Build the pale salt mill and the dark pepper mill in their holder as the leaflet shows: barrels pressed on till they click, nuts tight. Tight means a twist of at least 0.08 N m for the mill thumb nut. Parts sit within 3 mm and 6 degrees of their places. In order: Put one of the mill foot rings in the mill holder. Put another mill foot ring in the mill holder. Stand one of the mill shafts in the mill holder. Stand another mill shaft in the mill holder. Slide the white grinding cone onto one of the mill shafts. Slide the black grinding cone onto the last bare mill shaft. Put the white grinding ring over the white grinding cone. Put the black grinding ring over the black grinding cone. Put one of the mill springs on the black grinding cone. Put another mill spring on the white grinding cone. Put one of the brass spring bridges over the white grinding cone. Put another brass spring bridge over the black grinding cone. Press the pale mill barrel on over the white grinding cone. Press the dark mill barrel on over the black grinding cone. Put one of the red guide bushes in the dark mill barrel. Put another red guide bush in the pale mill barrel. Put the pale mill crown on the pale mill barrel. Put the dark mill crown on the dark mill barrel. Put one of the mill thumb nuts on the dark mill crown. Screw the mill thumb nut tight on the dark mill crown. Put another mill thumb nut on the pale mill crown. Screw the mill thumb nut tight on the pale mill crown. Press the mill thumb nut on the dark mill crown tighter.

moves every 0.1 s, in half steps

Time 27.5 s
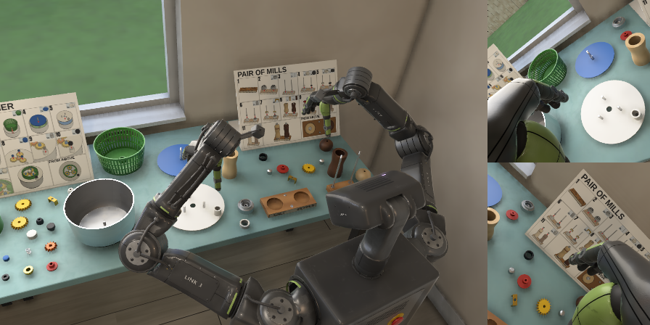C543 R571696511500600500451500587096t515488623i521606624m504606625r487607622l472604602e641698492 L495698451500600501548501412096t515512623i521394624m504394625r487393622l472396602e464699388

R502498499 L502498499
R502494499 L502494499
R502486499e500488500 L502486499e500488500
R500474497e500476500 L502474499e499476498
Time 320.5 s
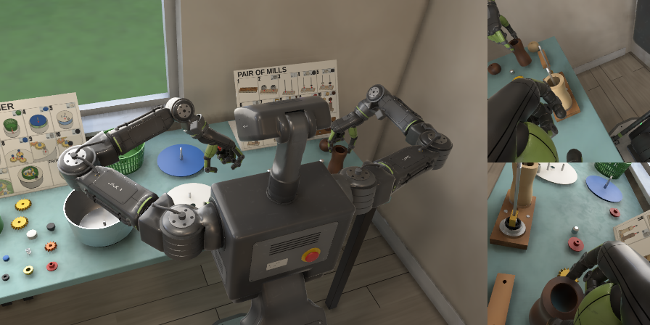C543 R602743536501597476400500498030t516516624i516576625m506545562r490542556l478542551e650694482 L504718472513592464406500466024t517481607i517426608m507456574r490459566l479461560e417689437

R470418465
R459404456
R453396448
R448396445
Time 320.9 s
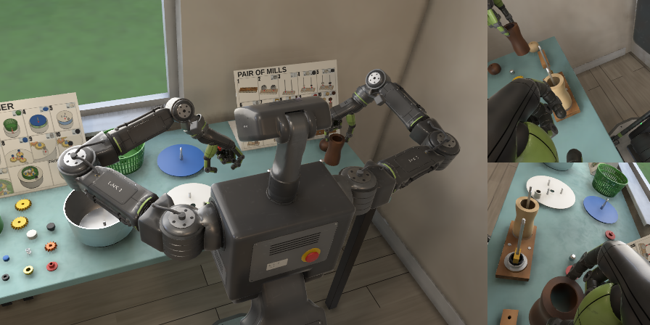C543 R593721526501597476400500498030t516516624i516576625m506545562r490542556l478542551e652691478 L504718472513593464406500466024t517481607i517426608m507456574r490459566l479461560e417689437

R443402438498500501500
R437410432
R432426426
R428442424e495484504
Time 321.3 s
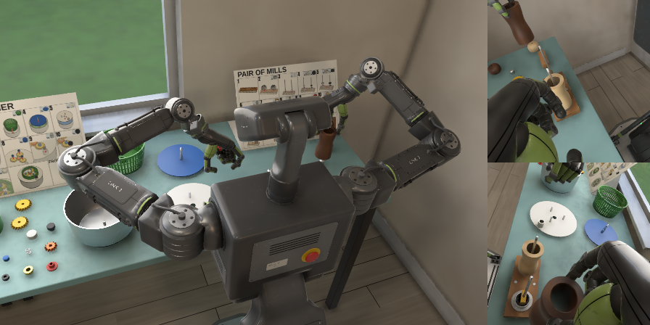C543 R580704511501597476400500498030t516516624i516576625m506545562r490542556l478542551e652689479 L504718472513592464406500466024t517481607i517426608m507456574r490459566l479461560e417689437

R436462431
R448478442
R463492461
R480498478
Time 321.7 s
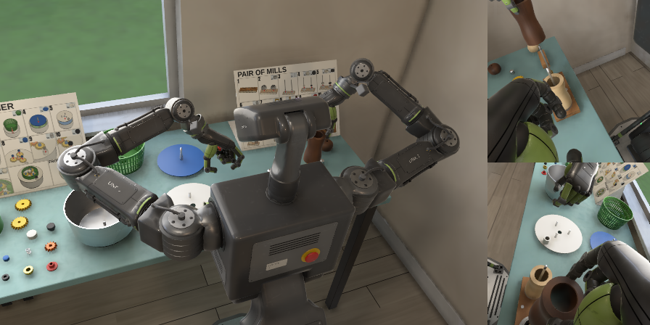C543 R570700500501597476400500498030t516516624i516576625m506545562r490542556l478542551e651687480 L504718472513592464406500466024t517481607i517426608m507456574r490459566l479461560e417689437

R492500491
hold
hold
hold
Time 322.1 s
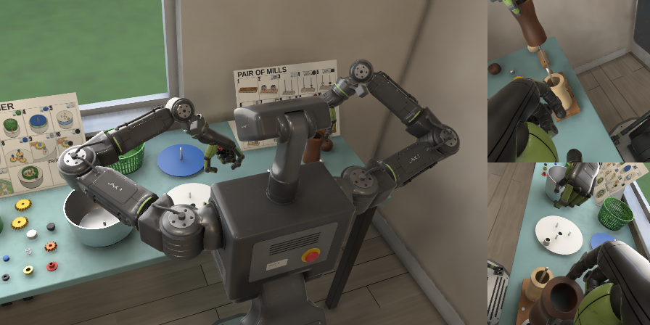C543 R570700500500597475400500498030t516516624i516576625m506545562r490542556l478542551e651687480 L504718472513593464406500466024t517481607i517426608m507456574r490459566l479461560e417689437

R497510497
R499524498
R499544498
R499562498
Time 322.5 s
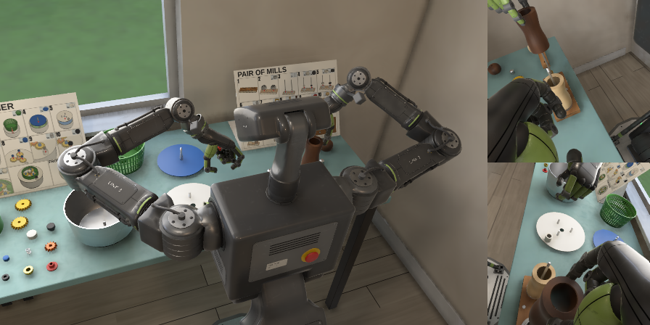C543 R570708500500597475400500498030t516516624i516576625m506545562r490542556l478542551e652688478 L504718472513593464406500466024t517481607i517426608m507456574r490459566l479461560e417689437

R499572498
R499574498
R499574498
R499568498
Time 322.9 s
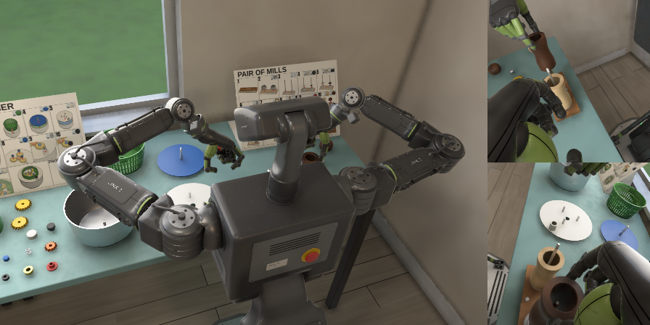C543 R570725500501597475400500498030t516516624i516576625m506545562r490542556l478542551e654691475 L504718472513593464406500466024t517481607i517426608m507456574r490459566l479461560e417689437

R500550497
R499530496
R497512497
hold
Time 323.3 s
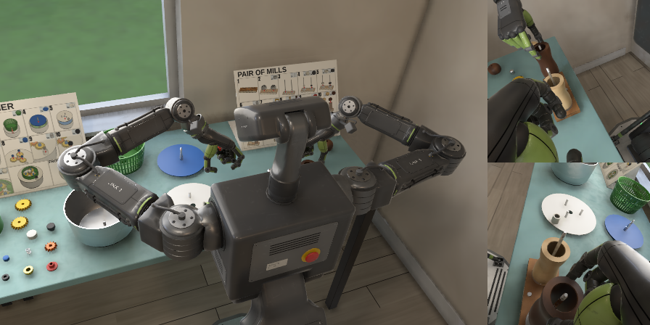C543 R570731500500597475400500498030t516516624i516576625m506545562r490542556l478542551e655692474 L504718472513593464406500466024t517481607i517426608m507456574r490459566l479461560e417689437

hold
R500498497
R500500497
R499502498
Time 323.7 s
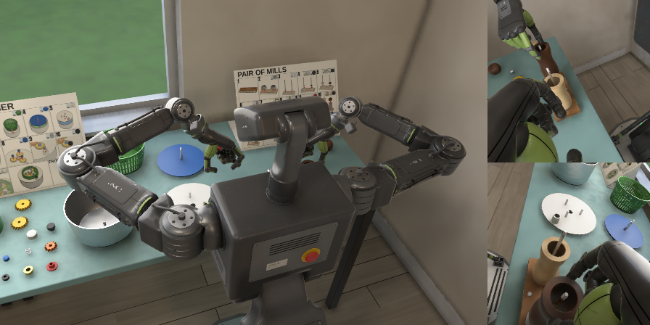C543 R570731500500597475400500498030t516516624i516576625m506545562r490542556l478542551e655692474 L504718472513593464406500466024t517481607i517426608m507456574r490459566l479461560e417689437

R499504498
R499506498
R497508497
R499508496
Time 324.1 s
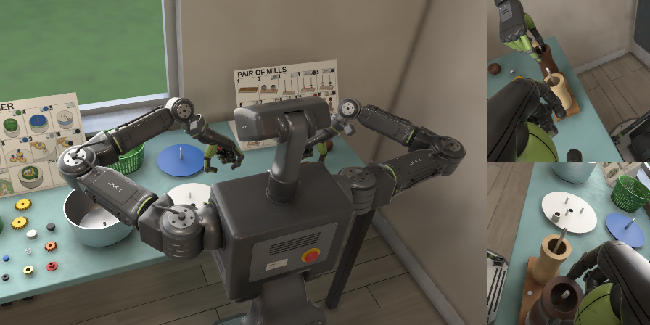C543 R570733500500597475400500498030t516516624i516576625m506545562r490542556l478542551e655692474 L504718472513592464406500466024t517481607i517426608m507456574r490459566l479461560e417689437

R499508496
R500508497
R499510498
R499508498
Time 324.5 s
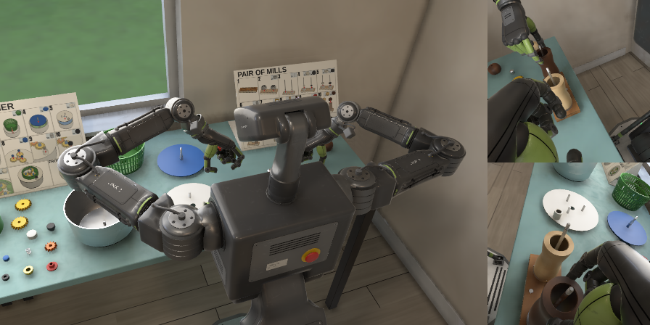C543 R570736500500597475400500498030t516516624i516576625m506545562r490542556l478542551e655692474 L504718472513593464406500466024t517481607i517426608m507456574r490459566l479461560e417689437

R497508497
R499508496
R500508497
R499508498
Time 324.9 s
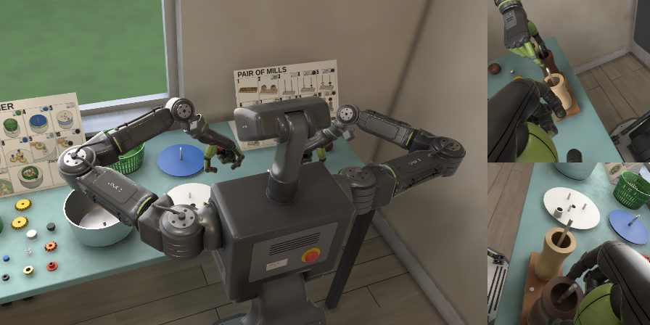C543 R570738500500597475400500498030t516516624i516576625m506545562r490542556l478542551e655693473 L504718472513593464406500466024t517481607i517426608m507456574r490459566l479461560e417689437

R499508498
R499508498
hold
R499496496
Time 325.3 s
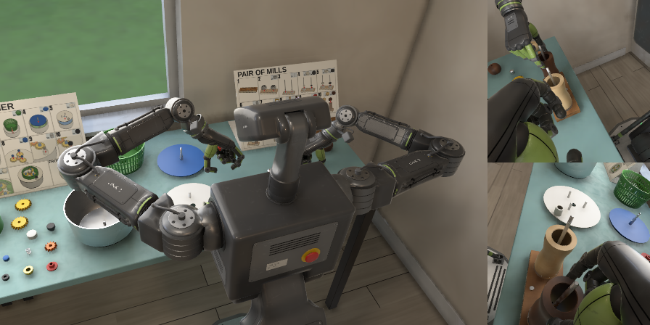C543 R570740500500597475400500498030t517516624i516577625m506545562r490542556l478542551e655693474 L504718472513593464406500466024t517481607i517426608m507456574r490459566l479461560e417689437

hold
hold
R499496498
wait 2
Rt503537489i504463487r500501500
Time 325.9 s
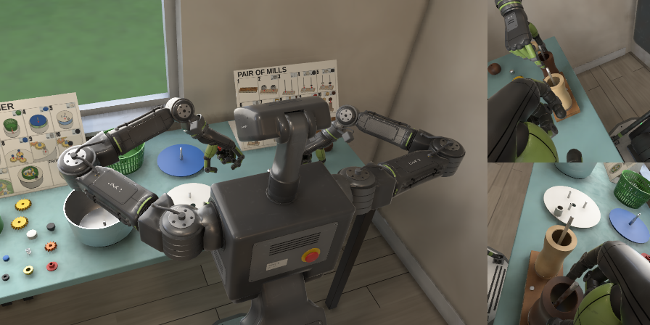C543 R570739500500597475400500498030t517516624i516576625m506545562r490542556l478542551e655693473 L504718472513593464406500466024t517481607i517426608m507456574r490459566l479461560e417689437

R500502497t504541486i505459484
R500508497t504542486i504458483
R499512496
R500514497
